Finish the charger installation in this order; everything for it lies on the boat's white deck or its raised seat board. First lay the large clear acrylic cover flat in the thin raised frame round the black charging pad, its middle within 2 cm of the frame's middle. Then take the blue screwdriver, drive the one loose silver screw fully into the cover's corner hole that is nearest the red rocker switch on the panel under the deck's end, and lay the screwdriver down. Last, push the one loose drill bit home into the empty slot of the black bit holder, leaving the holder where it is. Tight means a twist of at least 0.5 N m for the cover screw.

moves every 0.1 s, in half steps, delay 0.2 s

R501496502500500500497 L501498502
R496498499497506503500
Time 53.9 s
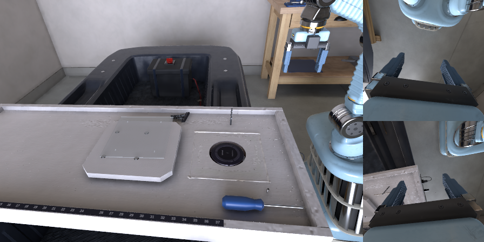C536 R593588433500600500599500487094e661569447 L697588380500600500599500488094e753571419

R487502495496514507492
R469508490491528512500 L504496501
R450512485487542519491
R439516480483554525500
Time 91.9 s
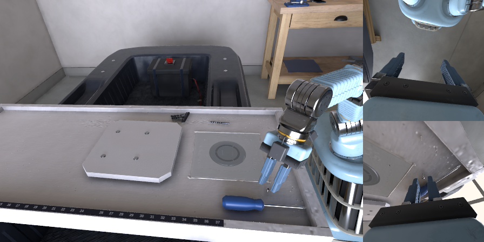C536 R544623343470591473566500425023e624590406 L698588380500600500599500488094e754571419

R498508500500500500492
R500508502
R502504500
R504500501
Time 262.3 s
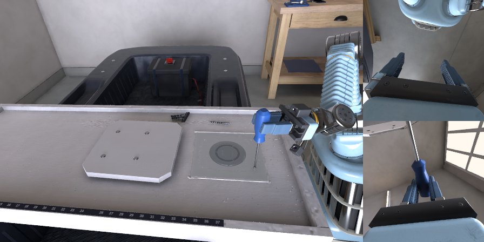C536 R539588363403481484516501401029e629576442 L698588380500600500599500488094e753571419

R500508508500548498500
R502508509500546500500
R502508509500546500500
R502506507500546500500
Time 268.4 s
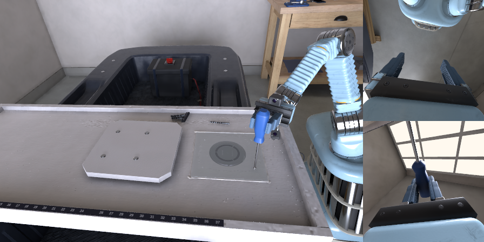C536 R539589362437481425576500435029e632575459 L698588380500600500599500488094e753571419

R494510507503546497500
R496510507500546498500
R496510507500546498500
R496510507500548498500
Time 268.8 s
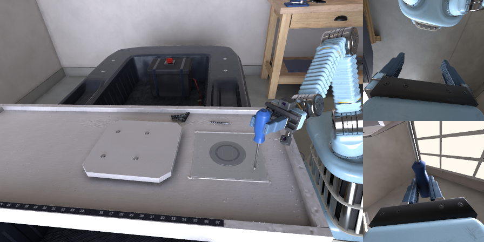C536 R539589362418482446555501416029e632575454 L698588380500600500599500488094e753571419

R496508507500548498500
R498508508500546500500
R498508508500546500500
R500508508500546500500
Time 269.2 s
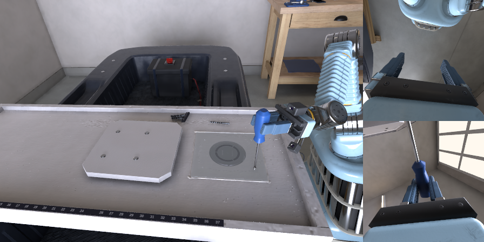C536 R538589363405482473527500404029e630575445 L698588380500600500599500488094e753571419

R500506508502548499500
R500506508500548498500
R502506509500548500500
R504506509500546500500
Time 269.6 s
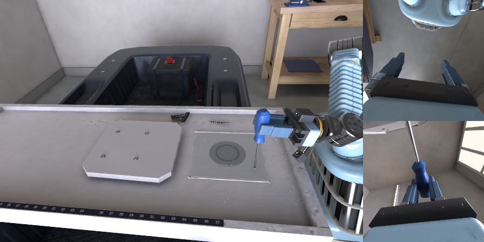C536 R538589364402482502497501400029e627578431 L698588380500600500599500488094e753571419

R504506507500546500500
R502506507500546500500
R504506507500546500500
R504506507500540500500
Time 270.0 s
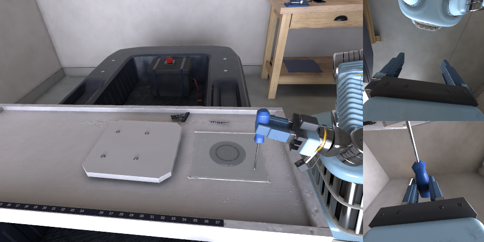C536 R539589365407481531468501405029e625584416 L698588380500600500599500488094e753571419

R505506505500532498500
R503506505500520498500
hold
hold
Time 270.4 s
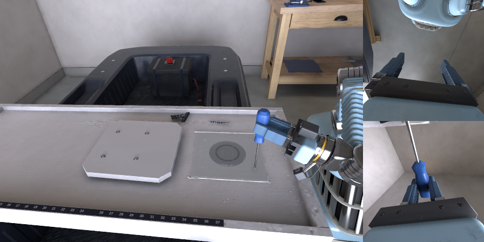C536 R539589366417481552447500415029e623590406 L698588380500600500599500488094e753571419

R501504502500494498500
R502502500500484498500
R502500500499472498500
R500500500500464498500
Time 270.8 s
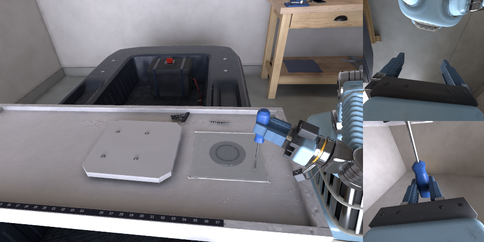C536 R539589366415481550449500414029e624588409 L698588380500600500599500488094e753571419

R500500500500458498500
R500500498500456498500
R500500498500456498500
R500500498500454498500
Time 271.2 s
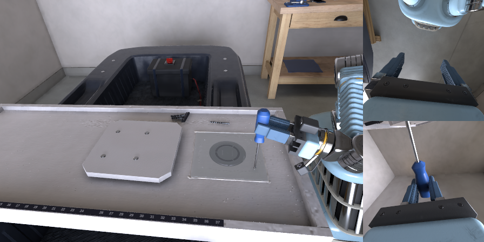C536 R539589365405481526474500403029e626581423 L698588380500600500599500488094e753571419

R501500496500454498500
R503500497502454499500
R503500497502454499500
R502500499500452498500
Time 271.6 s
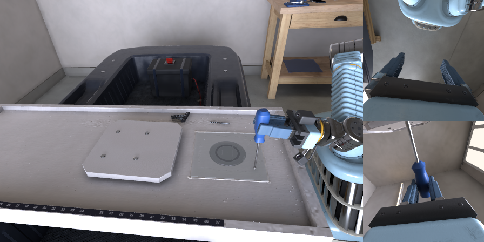C536 R538589364402481495505500400029e628577438 L698588380500600500599500488094e753571419

R503500497500452498500
R505500497502454499500
R505500497502454499500
R504500499502454500500
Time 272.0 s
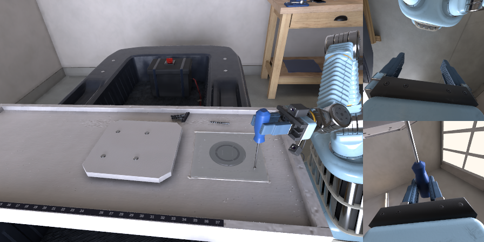C536 R539589363409481464536499407028e631575451 L698588380500600500599500488094e753571419

R504500499502452500500
R504500499502452499500
R504500499502454499500
R504500499502454500500
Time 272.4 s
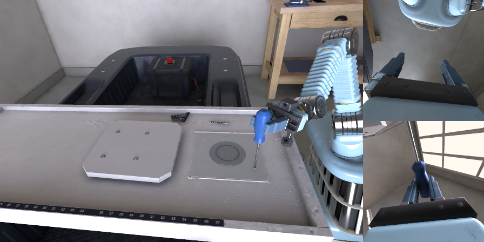C536 R539589362425481437564500423028e632575458 L698588380500600500599500488094e753571419

R507500498502454500500
R507500498502454500500
R507500498502454500500
R507500498502452500500
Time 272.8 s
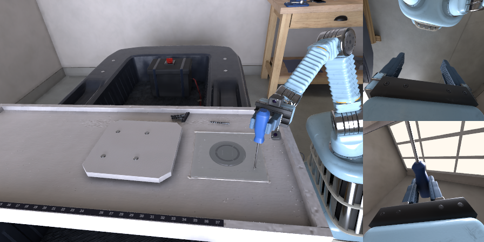C536 R540589361448481417585499447028e630576457 L698588380500600500599500488094e753571419

R509500498501452502500
R508500500501452502500
R508500500501452502500
R508500500501454502500
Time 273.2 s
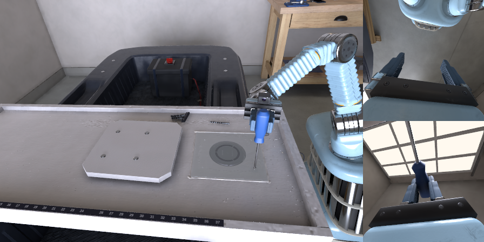C536 R541589361477481405597499476028e624578444 L698588380500600500599500488094e753571419

R506498500501462502500
R506498501500468502500
R506498501500480502500
hold
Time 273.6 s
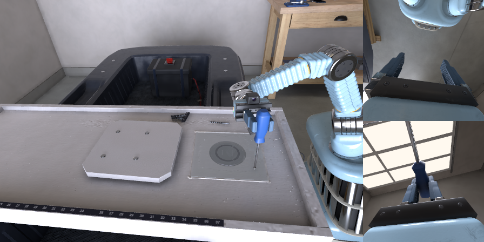C536 R542589361505482402600499505028e615585430 L698588380500600500599500488094e753571419

hold
R502500500
hold
R502500500500504502500
R500504500501512502500
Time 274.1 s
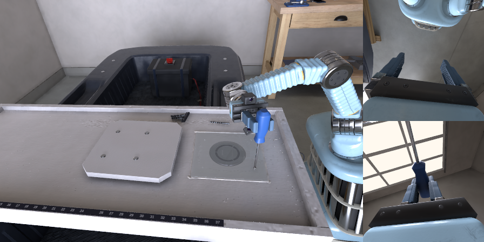C536 R542589361511481402599499511028e614586429 L698588380500600500599500488094e753571419

R498506500502524500500
R496508501502534500500
R496510501504540501500
R495510503504544499500
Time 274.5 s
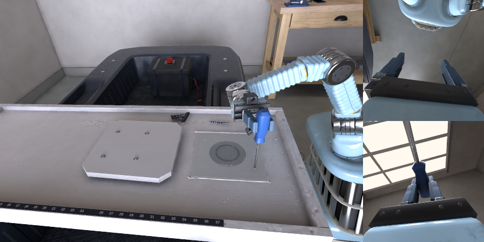C536 R542589361500481402600500500028e620581434 L698588380500600500599500488094e753571419

R495510505504544499500
R495510505504544499500
R493510504504546499500
R493510504504546499500
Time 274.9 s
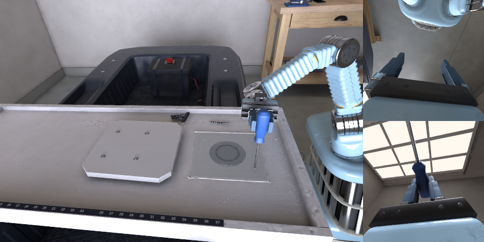C536 R541589361472480406596500471029e627577450 L698588380500600500599500488094e753571419

R495510505505546497500
R495510505505546497500
R497512505505544497500
R497512505503544497500
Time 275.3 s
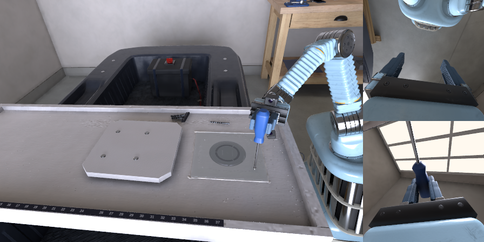C536 R540589361445481419583500444029e630576459 L698588380500600500599500488094e753571419

R497510505503546497500
R494510507502546499500
R496510507502546499500
R496510507500546498500
